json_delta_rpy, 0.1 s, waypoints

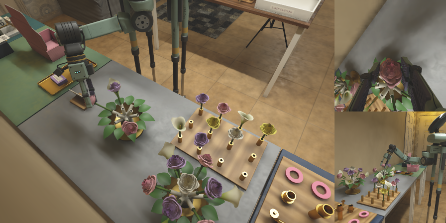R 736 -15 174, 41 24 -88, -73 -49 -48, 44. Base. Camera 1110 440 737, -58 -21 -79, -31 95 -3

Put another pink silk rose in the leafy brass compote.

{"arm": {"position": {"x": -3.7, "y": 17.7, "z": -14.0}, "grip": 0.36}, "base": {"forward": 0.1, "left": 0.3, "turn_left": 0.0}}
